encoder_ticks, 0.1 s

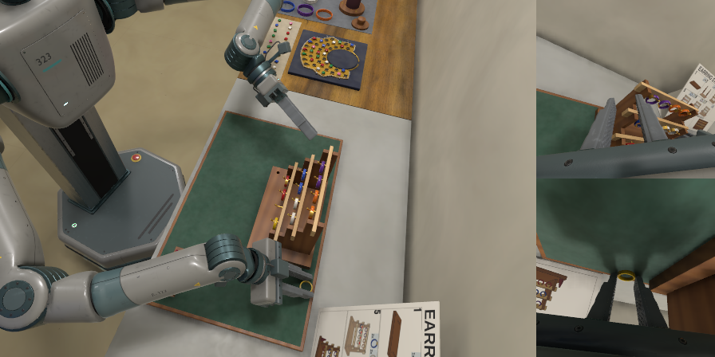R joints 72 33 -71 80 58 -53 22, 862 -151 31, 63 32 -71, -45 89 0, 30. L joints 93 47 -93 126 27 -67 130, 716 149 186, 88 -22 -42, 15 -71 68, 35. Torso joints 580. Base. Camera 826 -407 828, -19 50 -84, 89 45 7
2872,2422,1235,2962,2711,1445,2300,30,3104,2579,987,3478,2353,1289,3526,35,580,0,0,2048

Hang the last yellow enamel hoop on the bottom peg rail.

2879,2424,1222,2962,2717,1450,2305,20,3105,2579,987,3478,2354,1289,3526,35,579,0,0,2048
